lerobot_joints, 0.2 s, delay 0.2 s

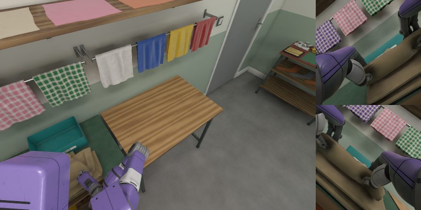R joints 85 43 -123 129 -45 -89 106, 420 -77 64, 67 9 -73, 71 21 68, 2, tips 21 42 123, 20 62 126, 3 57 125, -12 52 122. L joints 60 44 -96 128 -50 -85 95, 420 77 64, 69 -3 -73, -72 7 -69, 4, tips 14 -42 122, 16 -61 125, 4 -60 125, -12 -56 122. Torso joints 436. Base. Camera -65 -248 1052, 52 -41 -75, -60 -80 2
{"right_j1.pos": 85.1, "right_j2.pos": 43.2, "right_j3.pos": -123.3, "right_j4.pos": 129.3, "right_j5.pos": -44.7, "right_j6.pos": -88.7, "right_j7.pos": 106.3, "right_grip.pos": 2, "right_thumb_x.pos": 20.9, "right_thumb_y.pos": 42.3, "right_thumb_z.pos": 123.1, "right_index_x.pos": 20.0, "right_index_y.pos": 61.6, "right_index_z.pos": 126.4, "right_middle_x.pos": 3.2, "right_middle_y.pos": 56.9, "right_middle_z.pos": 124.7, "right_ring_x.pos": -12.4, "right_ring_y.pos": 52.3, "right_ring_z.pos": 122.0, "left_j1.pos": 59.8, "left_j2.pos": 44.1, "left_j3.pos": -95.6, "left_j4.pos": 128.0, "left_j5.pos": -50.1, "left_j6.pos": -85.1, "left_j7.pos": 95.3, "left_grip.pos": 4, "left_thumb_x.pos": 14.2, "left_thumb_y.pos": -41.7, "left_thumb_z.pos": 122.1, "left_index_x.pos": 16.2, "left_index_y.pos": -60.9, "left_index_z.pos": 125.3, "left_middle_x.pos": 4.1, "left_middle_y.pos": -59.6, "left_middle_z.pos": 125.1, "left_ring_x.pos": -12.4, "left_ring_y.pos": -56.0, "left_ring_z.pos": 122.0, "t1.pos": 436.1, "forward.pos": 0.0, "left.pos": 0.0, "turn_left.pos": 0.0}

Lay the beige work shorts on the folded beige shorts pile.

{"right_j1.pos": 81.2, "right_j2.pos": 42.9, "right_j3.pos": -123.6, "right_j4.pos": 128.9, "right_j5.pos": -51.0, "right_j6.pos": -91.5, "right_j7.pos": 105.2, "right_grip.pos": 0, "right_thumb_x.pos": 21.2, "right_thumb_y.pos": 75.9, "right_thumb_z.pos": 103.6, "right_index_x.pos": 19.7, "right_index_y.pos": 34.6, "right_index_z.pos": 114.5, "right_middle_x.pos": 4.7, "right_middle_y.pos": 46.5, "right_middle_z.pos": 119.4, "right_ring_x.pos": -12.3, "right_ring_y.pos": 51.7, "right_ring_z.pos": 121.1, "left_j1.pos": 57.4, "left_j2.pos": 43.8, "left_j3.pos": -97.4, "left_j4.pos": 127.3, "left_j5.pos": -56.8, "left_j6.pos": -86.7, "left_j7.pos": 96.4, "left_grip.pos": 0, "left_thumb_x.pos": 20.2, "left_thumb_y.pos": -72.3, "left_thumb_z.pos": 105.4, "left_index_x.pos": 19.7, "left_index_y.pos": -38.1, "left_index_z.pos": 116.0, "left_middle_x.pos": 4.7, "left_middle_y.pos": -48.4, "left_middle_z.pos": 119.9, "left_ring_x.pos": -11.6, "left_ring_y.pos": -50.1, "left_ring_z.pos": 119.5, "t1.pos": 436.9, "forward.pos": 0.0, "left.pos": 0.0, "turn_left.pos": 0.0}
